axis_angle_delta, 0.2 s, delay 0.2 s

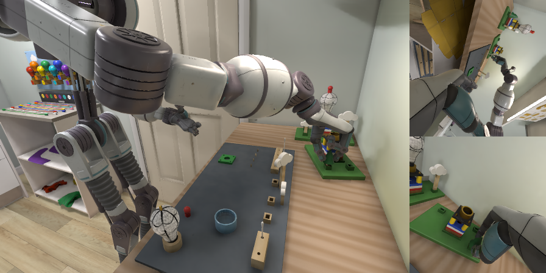R 840 -24 63, 6 -1 -100, 100 3 6, 7, tips 22 39 153, 24 77 155, 9 56 79. L 318 127 146, 30 -72 62, -69 29 66, 119, tips 21 14 152, 30 -130 154, 6 -130 154. Base. Camera 632 -689 415, -26 88 -40, 96 25 -7

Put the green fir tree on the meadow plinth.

right position: 0.0 0.0 0.0; rotation: -0.71 0.70 0.06 0.1; gripper: 0.7; thumb: 0.0 -0.1 0.0; index: 0.0 0.1 0.0; middle: 0.0 0.0 0.0
left position: 0.0 0.0 0.0; thumb: 0.0 0.0 0.0
base: 0.0 0.0 0.0
